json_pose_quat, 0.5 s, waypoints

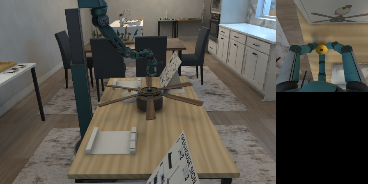R 546 265 44, 0 0 -100, -68 -73 0, 29, tips 0 -23 152, 19 11 151, -20 12 152. Base. Camera 47 -1825 723, 15 92 -37, 98 -18 -3
{"arm": {"position": [0.546, 0.265, 0.044], "rotation": [0.002, -0.931, 0.364, 0.001], "gripper": 0.029, "thumb": [0.000, -0.023, 0.152], "index": [0.019, 0.011, 0.151], "middle": [-0.020, 0.012, 0.152]}, "base": [0.000, 0.000, 0.000]}

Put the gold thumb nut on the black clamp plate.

{"arm": {"position": [0.546, 0.265, 0.094], "rotation": [0.002, -0.932, 0.363, 0.000], "gripper": 0.014, "thumb": [0.000, -0.008, 0.145], "index": [0.001, 0.001, 0.142], "middle": [-0.002, 0.002, 0.142]}}
